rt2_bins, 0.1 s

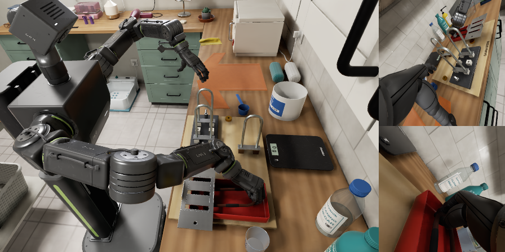R 663 -217 937, 22 -36 -91, 90 -28 33, 0, tips 13 34 104, 20 40 105, 6 40 106, -9 35 50, -18 34 45. L 441 259 1094, 0 0 -100, -78 62 0, 81, tips 13 31 89, 18 -110 90, 3 -111 90, -11 -111 88, -25 -103 72. Base. Camera 511 -586 1601, -8 73 -68, 100 6 -6

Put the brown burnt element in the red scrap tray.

0 128 128 128 128 128 128 255 129 129 128 128 128 128 128 128 128 128 128 128 128 128 129 128 128 128 128 128 128 0 128 128 128 128 128 128 128 128 128 128 128 128 128 128 128 128 128 128
